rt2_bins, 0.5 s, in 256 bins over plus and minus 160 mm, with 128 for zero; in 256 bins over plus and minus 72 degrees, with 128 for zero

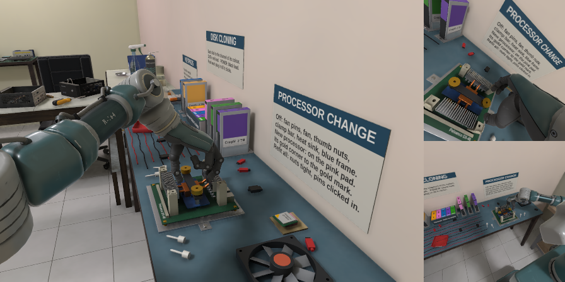R 554 -202 100, 0 -1 -100, 100 -5 0, 54, tips 15 13 124, 23 82 125, 7 81 125, -10 40 66, -21 39 60. Base. Camera 371 -773 429, 34 86 -38, 93 -37 -1

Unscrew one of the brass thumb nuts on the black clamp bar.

0 129 128 117 128 128 128 159 128 133 128 128 122 128 128 123 128 128 128 128 128 128 128 128 128 128
